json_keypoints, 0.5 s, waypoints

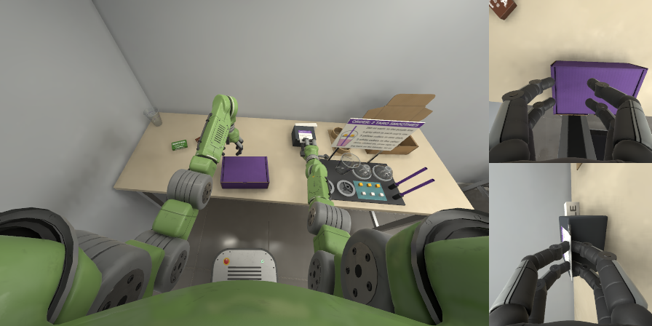R 713 -356 77, 96 -11 -26, -26 3 -97, 0, tips 19 -7 146, 18 4 146, -18 5 146, -18 -7 146. L 582 69 166, 0 0 -100, 1 -100 0, 49, tips 19 33 147, 18 -33 147, -18 -33 146, -18 33 146. Base. Head 0 57. Camera 105 -1 796, 54 0 -84, 0 -100 0
{"right": {"points": [597.6, -343.0, 108.4, 715.4, -356.2, 87.1, 710.2, -355.6, 67.8], "thumb": [18.6, -6.7, 145.6], "index": [18.4, 4.4, 146.0], "middle": [-18.4, 4.6, 146.0], "ring": [-18.4, -6.6, 145.8]}, "left": {"points": [582.6, 69.1, 286.1, 582.8, 34.1, 166.2, 582.1, 103.4, 166.0], "thumb": [18.6, 32.7, 146.7], "index": [18.4, -32.6, 147.0], "middle": [-18.4, -32.9, 146.4], "ring": [-18.4, 33.5, 146.5]}, "base": [0.0, 0.0, 0.000], "head": [0.001, 0.995]}

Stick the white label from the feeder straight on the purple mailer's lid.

{"right": {"points": [578.7, -340.8, 137.7, 696.5, -354.1, 116.1, 691.3, -353.5, 96.8], "thumb": [18.6, 5.7, 139.1], "index": [18.4, -14.2, 135.9], "middle": [-18.4, -13.3, 136.8], "ring": [-18.4, 11.4, 136.1]}, "left": {"points": [582.1, 69.2, 286.3, 582.2, 45.7, 166.4, 581.8, 91.7, 166.2], "thumb": [18.6, 22.4, 146.8], "index": [18.4, -21.9, 147.0], "middle": [-18.4, -18.9, 146.5], "ring": [-18.4, 18.5, 146.6]}, "base": [0.0, -0.1, 0.000]}
